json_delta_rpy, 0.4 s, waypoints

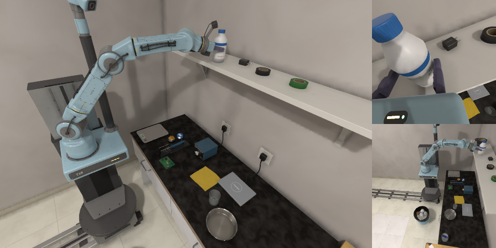R 313 717 721, 21 95 -24, 97 -22 -1, 72. Camera 966 73 919, -67 46 -59, 55 83 2

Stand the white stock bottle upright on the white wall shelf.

{"arm": {"position": {"x": -14.0, "y": -63.0, "z": 3.3}, "rotation": {"roll": -0.1, "pitch": 0.1, "yaw": 0.1}}}
